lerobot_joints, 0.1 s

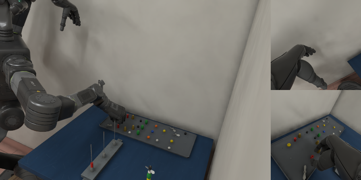R joints 85 90 -98 129 -140 57 -82, 416 -379 52, 17 25 -95, 81 -58 -1, 12, tips 15 28 124, 15 66 125, 7 43 74, -10 40 66, -21 39 60. L joints 161 -11 -92 72 119 -115 105, 299 -96 469, 1 10 -99, -85 -52 -6, 96, tips 15 12 123, 21 -106 124, 4 -106 125, -13 -107 122, -28 -104 102. Torso joints 242. Base. Camera -30 -1172 693, 50 74 -45, 84 -54 6
{"right_j1.pos": 85.3, "right_j2.pos": 89.8, "right_j3.pos": -98.3, "right_j4.pos": 129.1, "right_j5.pos": -140.5, "right_j6.pos": 57.0, "right_j7.pos": -81.6, "right_grip.pos": 13, "right_thumb_x.pos": 14.9, "right_thumb_y.pos": 27.5, "right_thumb_z.pos": 124.1, "right_index_x.pos": 14.8, "right_index_y.pos": 66.5, "right_index_z.pos": 125.0, "right_middle_x.pos": 6.7, "right_middle_y.pos": 43.5, "right_middle_z.pos": 74.2, "right_ring_x.pos": -9.7, "right_ring_y.pos": 40.3, "right_ring_z.pos": 65.7, "right_little_x.pos": -21.5, "right_little_y.pos": 38.7, "right_little_z.pos": 59.7, "left_j1.pos": 160.8, "left_j2.pos": -10.6, "left_j3.pos": -92.2, "left_j4.pos": 72.0, "left_j5.pos": 118.6, "left_j6.pos": -115.1, "left_j7.pos": 104.5, "left_grip.pos": 100, "left_thumb_x.pos": 15.0, "left_thumb_y.pos": 12.0, "left_thumb_z.pos": 123.1, "left_index_x.pos": 21.1, "left_index_y.pos": -105.7, "left_index_z.pos": 124.2, "left_middle_x.pos": 4.0, "left_middle_y.pos": -106.2, "left_middle_z.pos": 125.3, "left_ring_x.pos": -12.5, "left_ring_y.pos": -106.9, "left_ring_z.pos": 121.5, "left_little_x.pos": -28.1, "left_little_y.pos": -104.4, "left_little_z.pos": 102.2, "t1.pos": 241.9, "forward.pos": 0.0, "left.pos": 0.0, "turn_left.pos": 0.0}

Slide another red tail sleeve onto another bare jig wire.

{"right_j1.pos": 84.3, "right_j2.pos": 89.2, "right_j3.pos": -98.9, "right_j4.pos": 128.5, "right_j5.pos": -142.5, "right_j6.pos": 55.9, "right_j7.pos": -80.7, "right_grip.pos": 13, "right_thumb_x.pos": 15.1, "right_thumb_y.pos": 28.1, "right_thumb_z.pos": 124.1, "right_index_x.pos": 15.2, "right_index_y.pos": 65.4, "right_index_z.pos": 124.9, "right_middle_x.pos": 6.6, "right_middle_y.pos": 43.1, "right_middle_z.pos": 73.9, "right_ring_x.pos": -9.9, "right_ring_y.pos": 40.2, "right_ring_z.pos": 65.3, "right_little_x.pos": -21.3, "right_little_y.pos": 38.7, "right_little_z.pos": 59.7, "left_j1.pos": 160.8, "left_j2.pos": -10.6, "left_j3.pos": -92.2, "left_j4.pos": 72.0, "left_j5.pos": 118.6, "left_j6.pos": -115.1, "left_j7.pos": 104.5, "left_grip.pos": 100, "left_thumb_x.pos": 15.0, "left_thumb_y.pos": 12.0, "left_thumb_z.pos": 123.1, "left_index_x.pos": 21.1, "left_index_y.pos": -105.6, "left_index_z.pos": 124.2, "left_middle_x.pos": 4.0, "left_middle_y.pos": -106.2, "left_middle_z.pos": 125.3, "left_ring_x.pos": -12.6, "left_ring_y.pos": -106.9, "left_ring_z.pos": 121.5, "left_little_x.pos": -28.2, "left_little_y.pos": -104.3, "left_little_z.pos": 102.2, "t1.pos": 241.9, "forward.pos": 0.0, "left.pos": 0.0, "turn_left.pos": 0.0}
